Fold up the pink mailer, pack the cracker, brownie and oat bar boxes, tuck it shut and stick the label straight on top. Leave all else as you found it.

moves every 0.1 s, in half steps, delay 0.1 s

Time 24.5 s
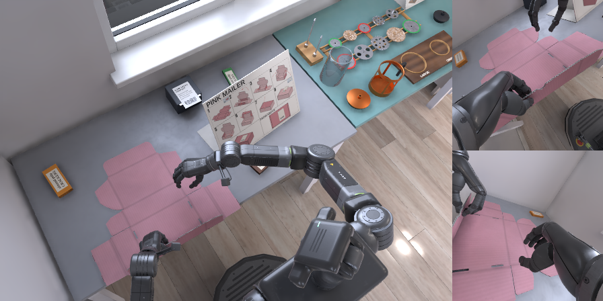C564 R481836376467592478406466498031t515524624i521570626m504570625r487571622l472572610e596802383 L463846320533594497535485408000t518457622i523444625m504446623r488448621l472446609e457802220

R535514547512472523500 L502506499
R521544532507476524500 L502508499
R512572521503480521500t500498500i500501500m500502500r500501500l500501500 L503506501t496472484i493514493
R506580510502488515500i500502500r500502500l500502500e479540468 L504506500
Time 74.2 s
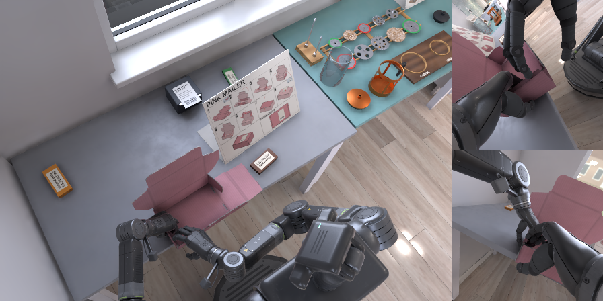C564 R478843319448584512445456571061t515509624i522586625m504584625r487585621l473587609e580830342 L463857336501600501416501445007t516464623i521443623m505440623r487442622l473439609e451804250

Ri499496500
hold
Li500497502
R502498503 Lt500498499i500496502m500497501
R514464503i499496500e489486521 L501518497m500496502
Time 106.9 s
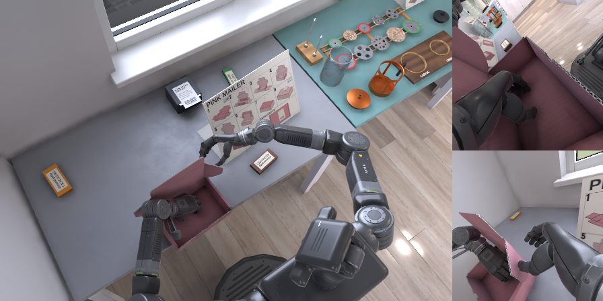C564 R500817389446552434421495561048t513513624i521576625m504576625r488577621l473579609e622793389 L482856352500600501415501447040t516479624i521425625m504422625r487420621l473418609e455810265

R471510466488504512500t503500500
R463510473489504513500t502502500
R461510481489504513500t501503501e472534484
R464510486492502510500t499506500i500497500m500498500r500497500l500497500
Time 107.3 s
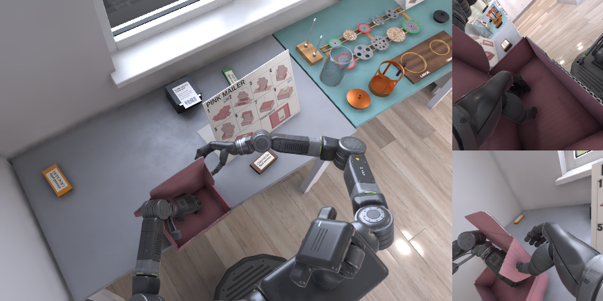C564 R495818383440542432423493564050t516512624i521576625m504576625r488577621l473579609e620799387 L482856352500600501415501447040t516479624i521425625m504422625r487420621l473418609e455810265

R472508491494502506500t499502500i500499500m500499500r500496500l500496500
R477504493498500504500t500507499i500497499m500498499r500494500l500494500
R482504497499500503500i500498500
R485502498t500507500i500497500m500498500r500496500l500496500
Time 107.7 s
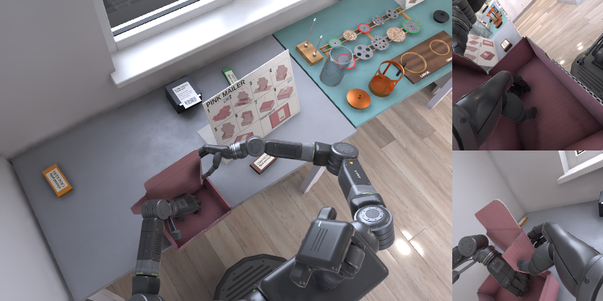C564 R490819381438536431424493564044t516515624i521574625m504575625r488573621l473575609e615803385 L482856352500600501415501447040t516479624i521425625m504422625r487420621l473418609e455810265

R487502498498502501500t499506500i500497500m500498500
R487502498t499505500i500497500m500497500r500497500l500497500
R489502497t499505500i500497500m500497500r500497500l500497500
R490502499499500503500t500505499i500497500m500497500r500497500l500497500
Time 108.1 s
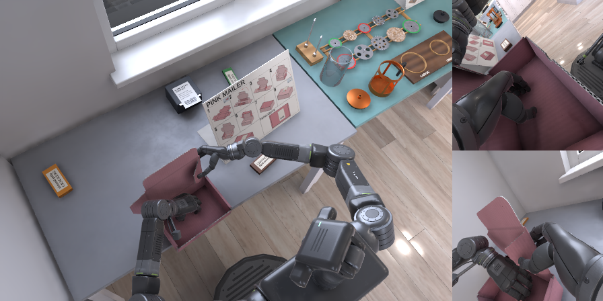C564 R487820381437535430424493565035t516522624i521571625m504572625r488569621l473571609e612804384 L482856352500600501415501447040t516479624i521425625m504422625r487420621l473418609e455810265

R493502500t500505499i500497500m500497500r500497500l500497500
R495502499t500506499i500496500m500496500r500497500l500497500
Rt500506499i500496499
R499500498498502501500t500507499i500496499m500497500r500498500l500498500
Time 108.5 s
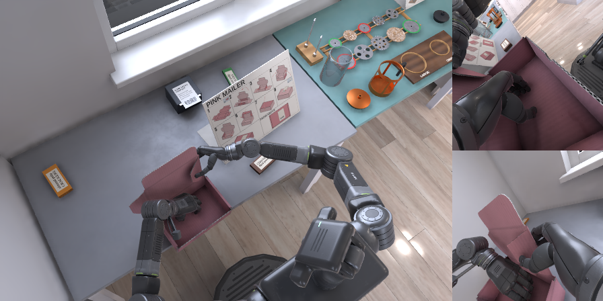C564 R486820381437533430424492565027t516526623i521567625m504568625r488565621l473567609e611806383 L482856352500600501415501447040t516479624i521425625m504422625r487420621l473418609e455810265

Rt500508498i500496499m500497499r500497500l500497500
R499500498500500500500t501508498i500496499m500497499
Rt501508498i500494499m500497499l500498500
R498498501t501508499i500494499m500497500r500498500
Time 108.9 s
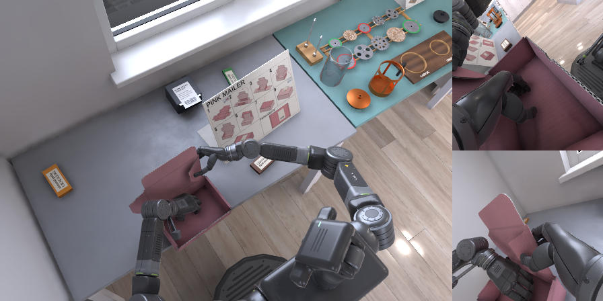C564 R486820381436533430425492565018t516531622i521564624m504564624r488562621l473564609e611806383 L482856352500600501415501447040t516479624i521425625m504422625r487420621l473418609e455810265

Rt501509498i499494499l500499500
Rt500509498i499493499m500497500r500498500l500498500
Rt500509497i499493498m500496499r500497500l500497500
Rt500508498i500493498l500497500
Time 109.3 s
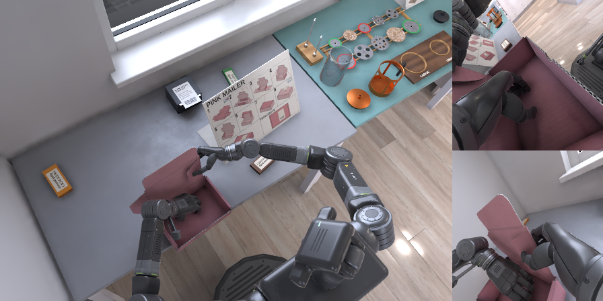C564 R486820381436533430424492565009t516536622i521560624m504561624r488560621l473562609e611806383 L482856352500600501415501447040t516479624i521425625m504422625r487420621l473418609e455810265

Ri500492498m500497500r500497500l500497500
R501500497
R503500489502496499500t501508498r500498500l500498500
R508500474505490497500t501510497i500491497m500498500r500498500l500498500
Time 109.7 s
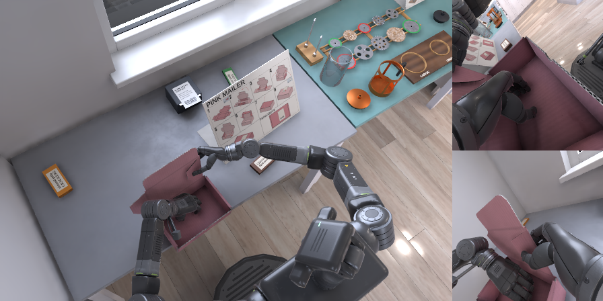C564 R486820381436533430424492565006t516537622i521558625m504557624r488556621l473559609e611806383 L482856352500600501415501447040t516479624i521425625m504422625r487420621l473418609e455810265

R513500455510484494500t501513495i500490496m500497499e507500500
R519502435515476491500t502517494i499488496m500496499e508504498
R528506418521470488500t503520492i499487495m500496498e510510494
R538512403526466485500e514514492
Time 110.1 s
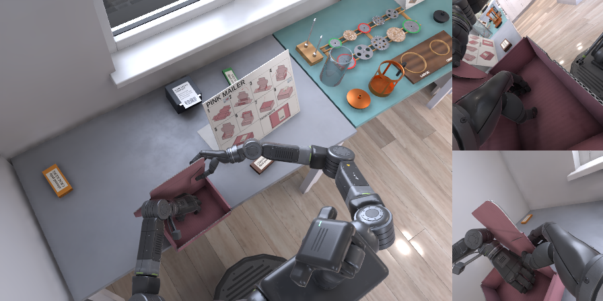C564 R489820376442538428420491559005t515537622i521558624m504556624r488555621l473557609e613806383 L482856352500600501415501447041t516480624i521426625m504422625r487420621l473418609e455810265

R549520394533466481500t503522490e518518487
R557530392538466478500t502523490m501492497e520522483
R566542396541468475500t501521490i500475492m501486495r500496498e521526481
R495500503498500501500t501519491e498500501 L498500501500500500500
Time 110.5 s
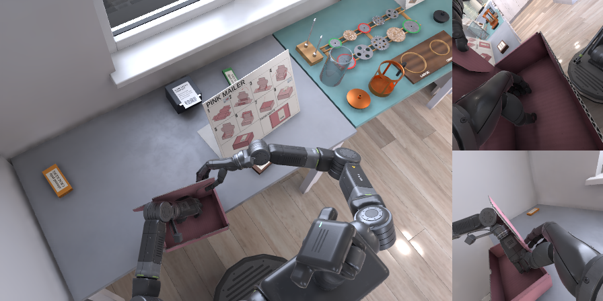C564 R499820364457561433411485544015t518542621i520574627m503570628r487558623l473557609e618807382 L483857350498600501414499450047t508491624i521432623m504426624r487420621l473418609e455809264

R483498515488502503500t499514494i501465492m502476493r501492497e490494503
R485498514i501470493m502481494r501496498 L498502504
Rt499517492i500480494m501493498r500499500
Rt499519491i499479493
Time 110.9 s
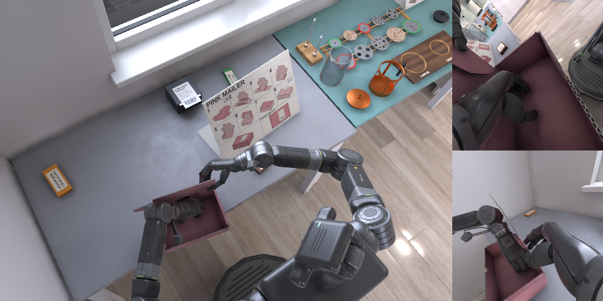C564 R499820365454563437413482546009t520541621i521568627m504563626r488552620l473557609e620808381 L483856350497600503413499451046t514485624i521427625m504422625r487420621l473418609e455809263

Rt500520490i499478493 Li500495501m500501500r500502500l500501500
R503504482500492496500 Lt501501500i500492501m500499500r501500500l500499500
R510508473503490493500t500521489i500476492m501491497r500499500e496504498 Li500490501l500499500
R523514461512486488500t500522489e503510493 Lt500501500i500489501m500498500r500499500
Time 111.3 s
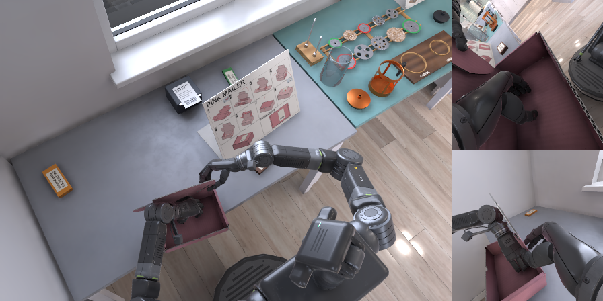C564 R500820365455564437413482545009t520542621i521569627m503564627r488552620l473557609e620807381 L483856350497600503413499451045t515485624i521428625m504422625r487421621l472419609e455809263

R539522449518484483500t501522488i499473491m501489496e509516488 Li500488501
R552530443524484479500t499520490i499470490m501484494r500501500e515518486 Li500486501
R561536445529488474500t499520489i499466489m501481492e519520484 Li501485501
R565538461533496469500t498522488i501463489m501478492r500499500e520518483 Li501487501
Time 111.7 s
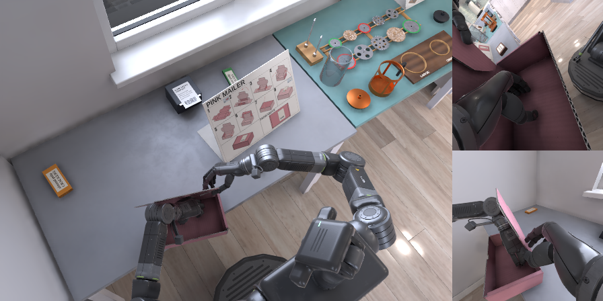C564 R505820361459574446411480540015t522544620i519576628m503571628r488552621l473557609e623810379 L484856349497600504413499451049t515486624i520424625m504420625r487420621l473418609e455809262

R570538477535504465500r500498499e517514485 Li500493500m500501500
R573528494533512462500e513508490 Li499501500
R572520508529518462500i501461488r500501500e505504497 Li499505500
R566510517522520466500r500501500e497498502 Lt499505500i499507500
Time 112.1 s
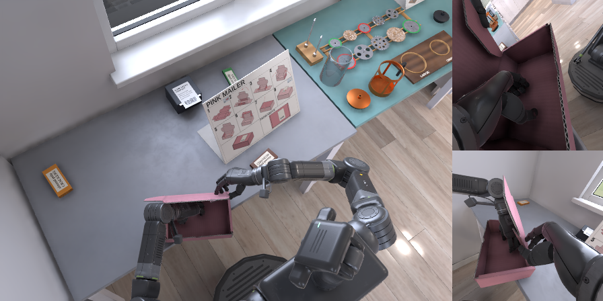C564 R517822359466590472412480544009t528546620i520578628m503563626r488550620l473557609e627814376 L483856350498600503413500451053t516482624i522410625m504420625r487420621l473418609e455809263

R552504518516518472500t492515492e491496505 Li499509500
R541502515510514478500m501493497r501498500e490496506 Lt499504500i499509500
R529504510506508483500i498467489m501497499r500499500e493496504 Li500508500m500502500
R518506508500504488500 Li500506500
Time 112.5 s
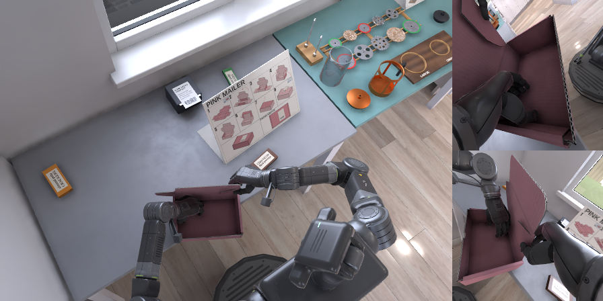C564 R526821363477597491417485555000t529553616i522572627m504553622r488551620l473557609e626814376 L483856350499600502413500450052t515486624i521417625m504419625r487420621l473418609e455809264

Rt491511495i499466489m500496500r500499500l499499500 Ll500501500
R510508501m500496499l499497500 Li500503500m500503501l499501500
hold
Rt485512493i496471489r500499500 Li500502500
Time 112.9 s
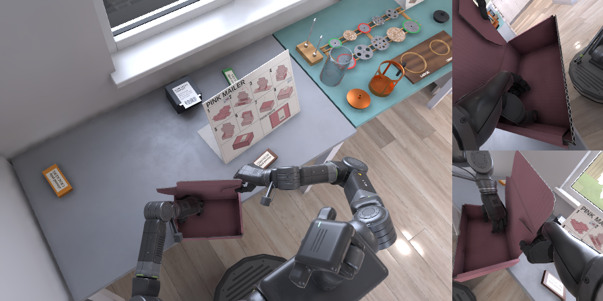C564 R528821365480598493419488557000t534554616i524567628m504548621r488550620l472556609e625813376 L484856351499600502413500450050t515486624i521422625m504419625r487420621l473419609e455809264

Lm499504501
Li500499500l498499500
R501506490
R493504484496494498500t482515493i493473490r500499500e495484515 Li500498500m500504501
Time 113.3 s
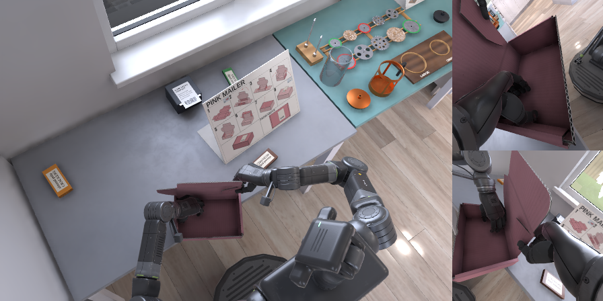C564 R528821365480598494419488557000t536552616i527566628m505547621r488549620l472554609e625813376 L484856350499600503413500450050t514486624i521423625m504420625r487420621l473419609e455809264

R481500476496492500500e487466529 Li500498500l498499500
R473498474t484518490i495476491e481450539 Lt501500500
R470500476e476440542 Lt501499500
R470502481e476434542 Li500497500m500498500
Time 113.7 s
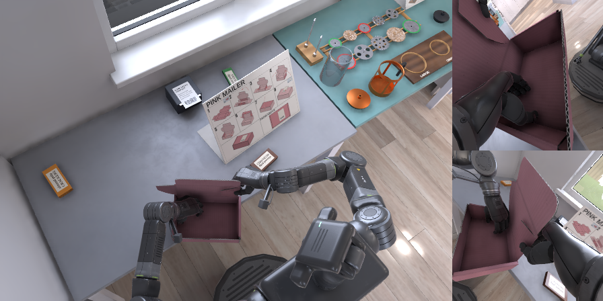C564 R526821362480598493418488555000t529551618i518563627m505547621r488548620l472554609e622808381 L483856350498600502414499450049t515487624i521423625m504424625r487420621l472418609e455809263

R476506487t492515491i502474489e478434537 Lt500499500
R483508491496500498500e482440529 Lt500499500i501496501m500496501
R490508494t492517491i503473490m500498500r500499499l500499500e486456520 Li501495501m500496501l499498499
R493508497l500498500e492476510 Li501495501m501495501
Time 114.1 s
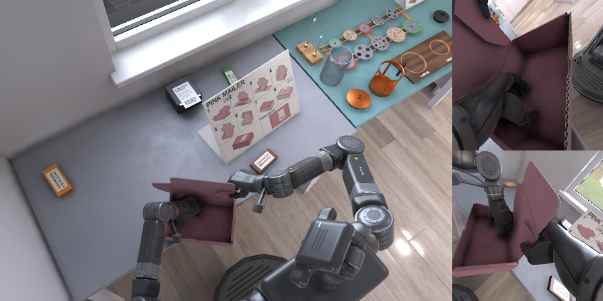C564 R521821359481598492418488555000t527551618i515561626m505546620r488548620l472554609e618795388 L482856350498600502414499449048t515486624i521423625m504424625r487420621l472419609e455809263

Re495492503
Li501495500
R493508492496498498500t488520489i499475489 Lm500496500
hold
